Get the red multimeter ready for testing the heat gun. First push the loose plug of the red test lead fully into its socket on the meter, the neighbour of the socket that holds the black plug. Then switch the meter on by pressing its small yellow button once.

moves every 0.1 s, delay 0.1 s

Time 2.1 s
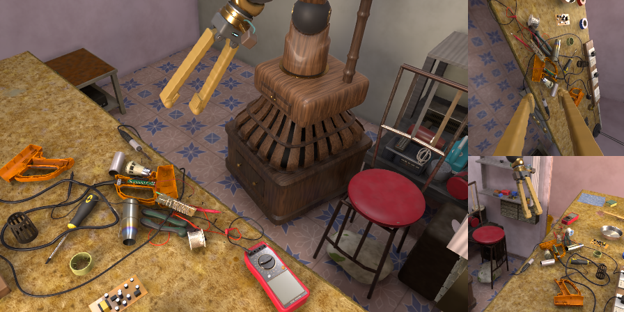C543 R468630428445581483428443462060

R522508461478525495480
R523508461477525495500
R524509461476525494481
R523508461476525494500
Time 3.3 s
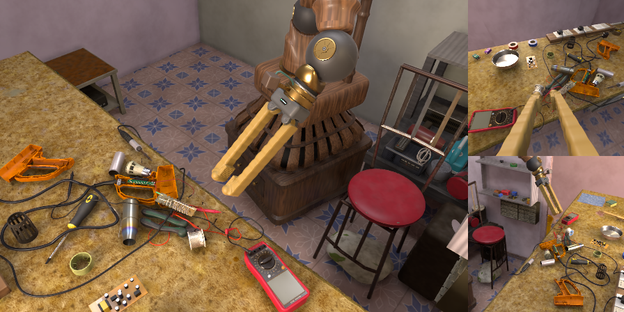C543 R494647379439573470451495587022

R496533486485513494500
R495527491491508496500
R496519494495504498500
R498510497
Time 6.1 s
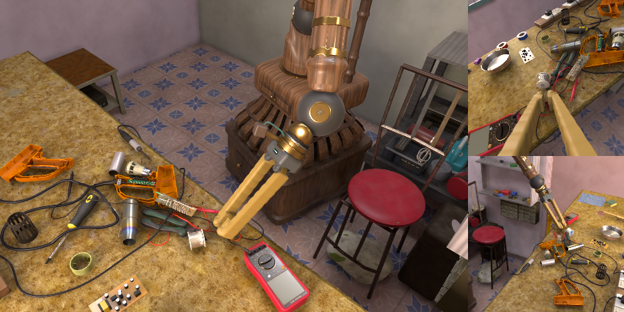C543 R493671370440572465467517593007

hold
R500493501500499500500
R500485501501498500500
R502479500505495500500
R505478497509491501500
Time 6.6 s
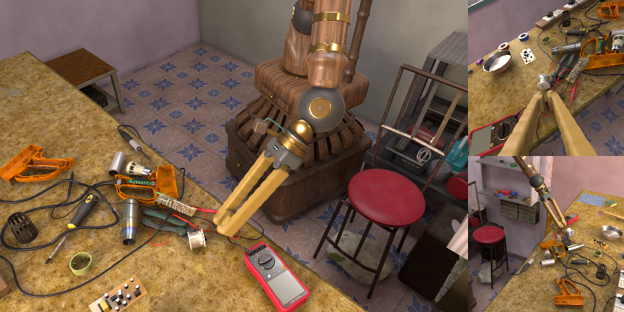C543 R493668371440572464465517592007

R509479493510490501500
R511484488510490501500
R514491484511489501500
R516496480512488501500
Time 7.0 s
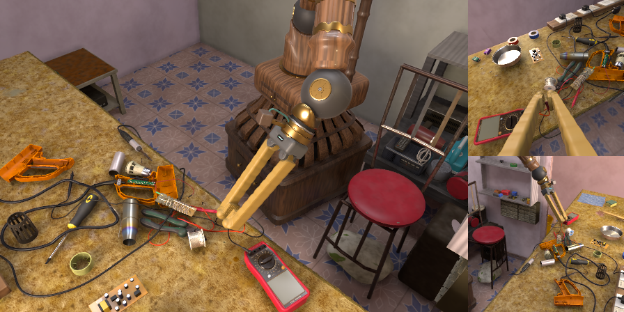C543 R496660368444576467453503588006

R518499478512487501500
R519501477512486501500
R518502479511487501500
R515505482510490501500
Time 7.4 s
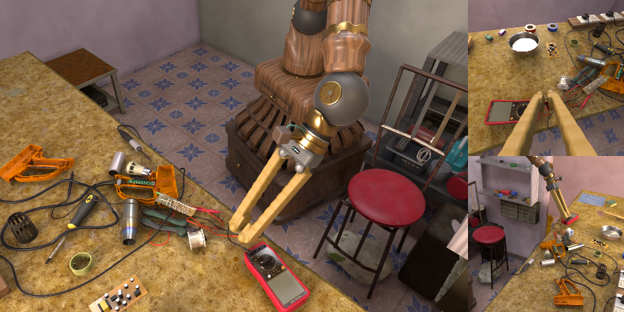C543 R504659359448580471437487577006

R509507489506494500500
R504508494502497500500
R501506498
hold
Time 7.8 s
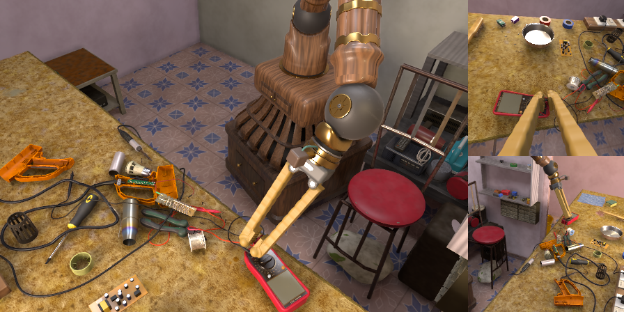C543 R508662353450583474430479568006

hold
hold
hold
hold
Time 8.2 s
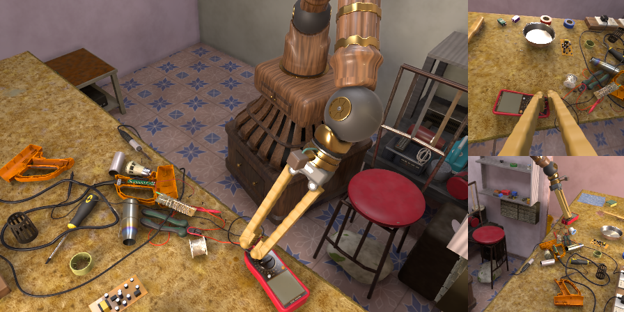C543 R508663353450583474430479568006

hold
hold
hold
hold
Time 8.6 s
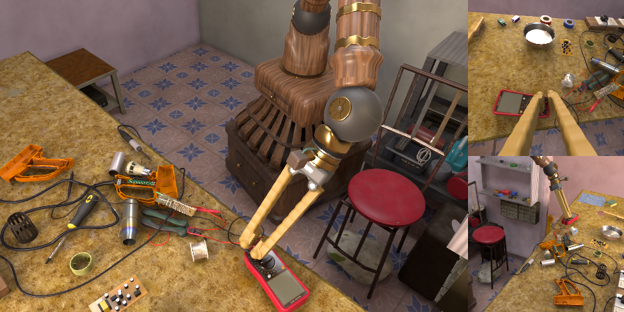C543 R508663353450583474430479568006

hold
hold
R500502501499495498500
R501503501498490496500
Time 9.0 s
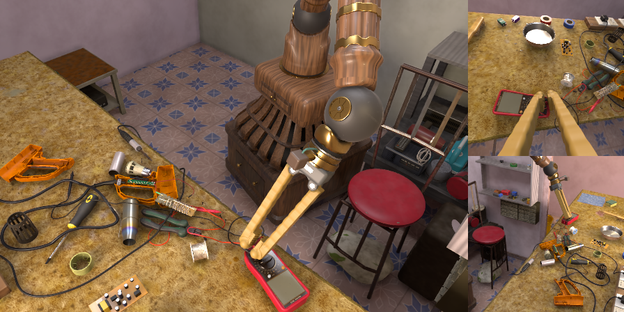C543 R508663353450583474430479568006

R501502501498492496500
hold
R500501500
R499503500
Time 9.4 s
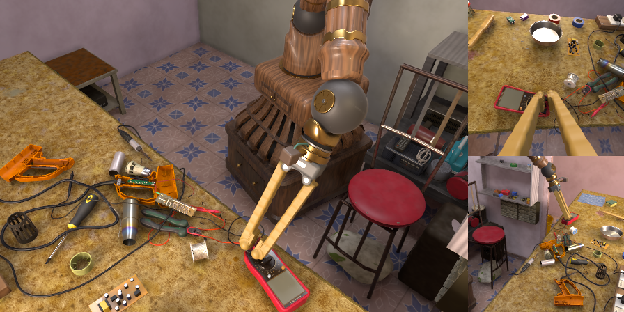C543 R509664353457584468423484561006

R499505500
R500505500
hold
hold
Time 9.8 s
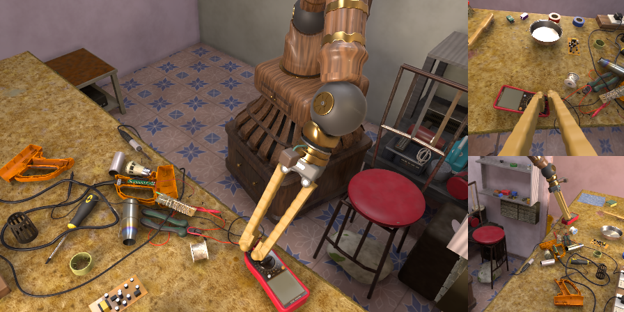C543 R508665353457584468423484561006

hold
R500501500
R500500500500500500510
R500499500500500500506
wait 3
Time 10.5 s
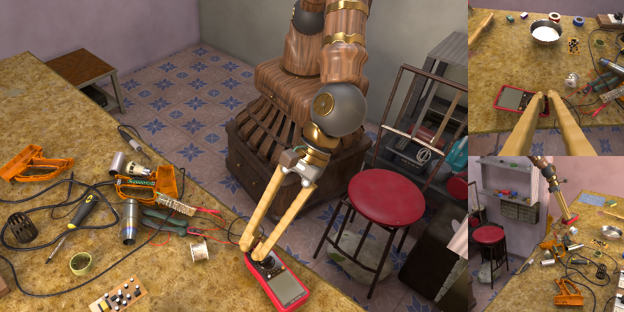C543 R508666353457584468423484561008

hold
R500499500
R500493500
R500487500499500499487
R502489499497497495500
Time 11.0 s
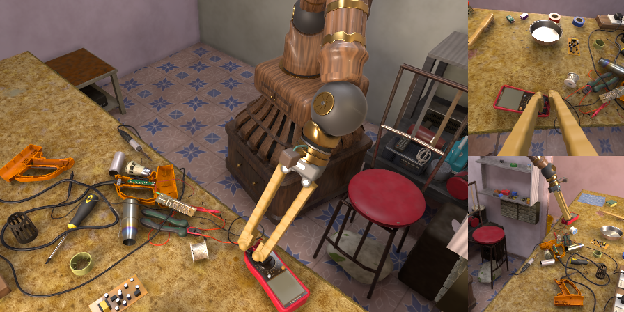C543 R508664353457584468423484561013

R504495498494495491500
R504500497492494488500
R504501497492493488500
R502500498495495493500
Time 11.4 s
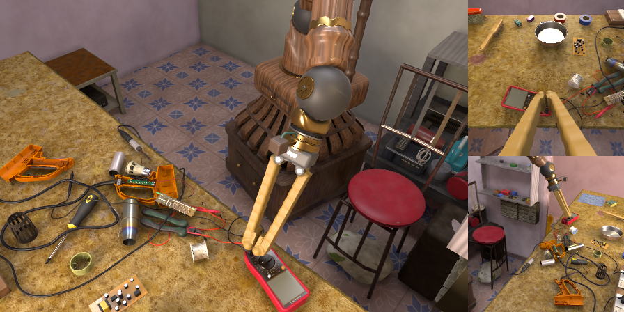C543 R510662352468586459418497558000

R501501499
R500505500
R499508500
R499510500
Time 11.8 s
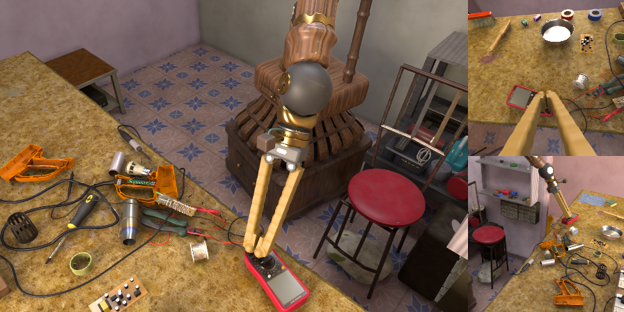C543 R510662352475585454416505554000

R498512499
R499513499
R499513499
hold
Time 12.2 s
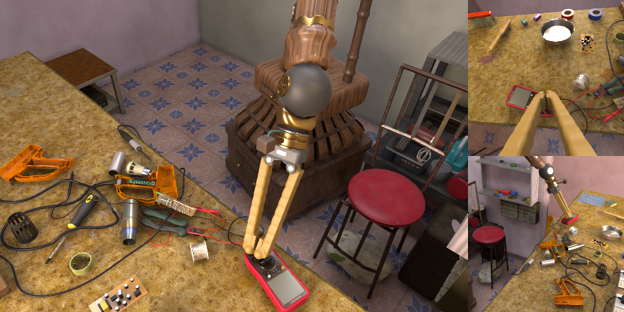C543 R510663352475585454416504554000

R498509499
hold
hold
R499502499
R501496499
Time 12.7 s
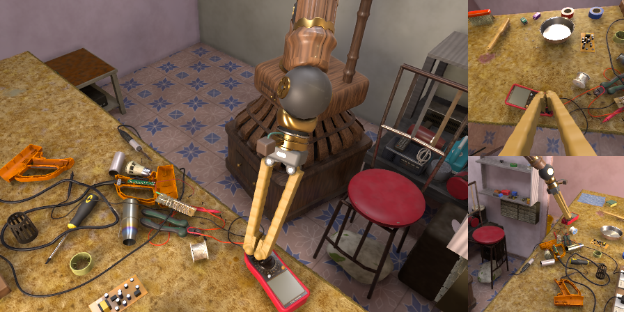C543 R510664352475586455416504554000

R506491496
R512489492
R520493487
R526498483
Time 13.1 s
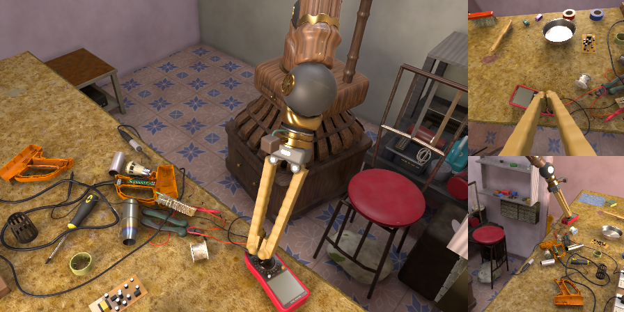C543 R513661350475586454416505554000

R526502483
R521504486
R512508492
R505510497499500499500
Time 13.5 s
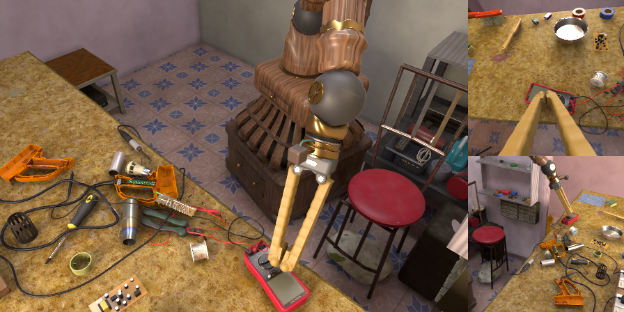C543 R523662343475586455416504554000

R502506499
hold
hold
hold
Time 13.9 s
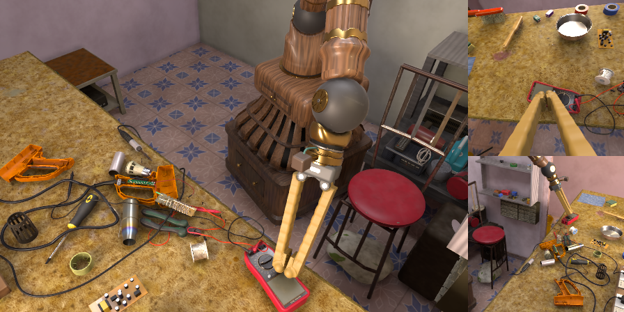C543 R525665342476585454416505554000

R500502500
R500504500
R499506500
R499505500
R499504500
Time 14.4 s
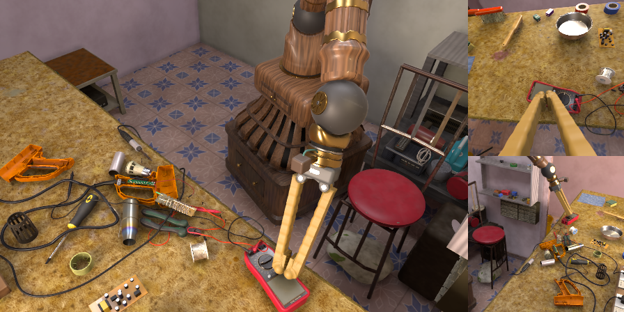C543 R525666342476585454416505554000

hold
hold
R499497500500500500510
R500488501500500500540
R501476503500500500540
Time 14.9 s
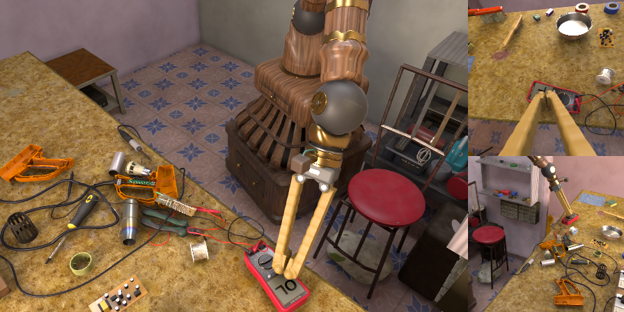C543 R525665342476586454416505554000

R503466506500500500540
R506460511500500500540
R508458514500500500540
R508461514500500500540
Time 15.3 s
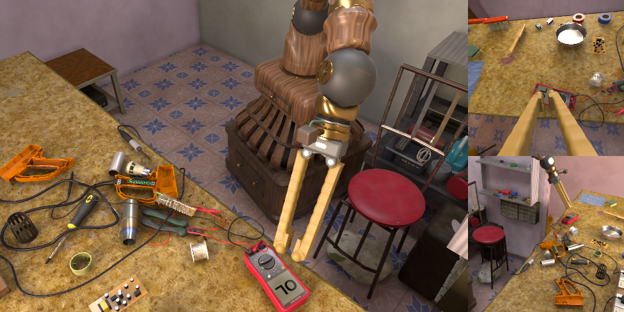C543 R526650346476585454416506554016

R507467512500500500540
R505475509501500500540
R503484506501500500540
R501492503500500500533
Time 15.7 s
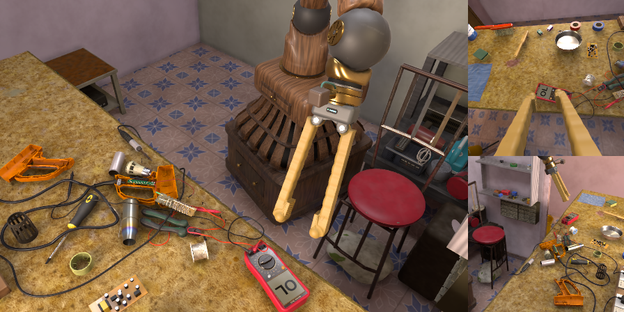C543 R529638350476585454416505554051

hold
hold
hold
hold
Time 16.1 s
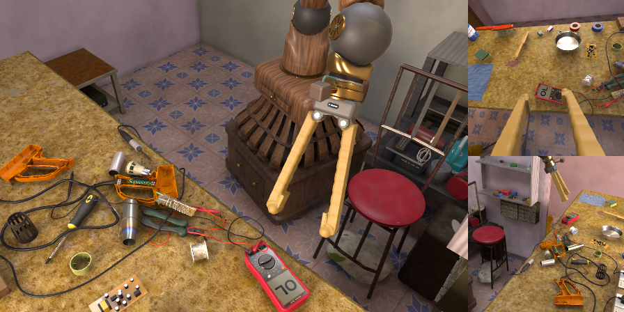C543 R529636351476585454416505554080

hold
hold
hold
hold
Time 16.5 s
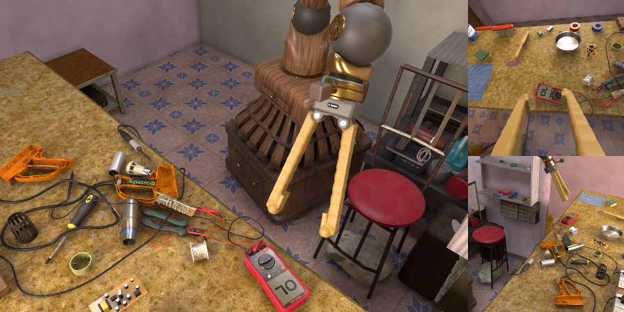C543 R529636351476585454416505554080

hold
hold
hold
hold
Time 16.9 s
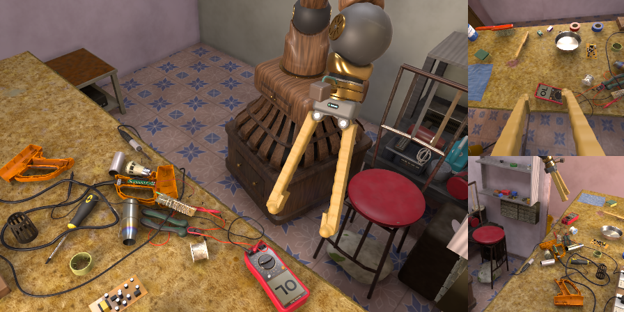C543 R529636351476585454416505554080

done
